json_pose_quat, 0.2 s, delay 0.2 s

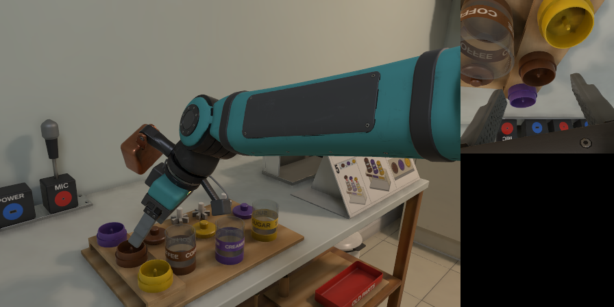R 538 -76 929, 51 15 -85, -29 96 0, 74. Camera 114 316 1249, 52 -79 -31, -83 -56 2
{"arm": {"position": [0.538, -0.076, 0.929], "rotation": [0.272, -0.141, 0.951, 0.041], "gripper": 0.074}}

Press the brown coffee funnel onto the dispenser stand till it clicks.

{"arm": {"position": [0.567, -0.066, 0.889]}}
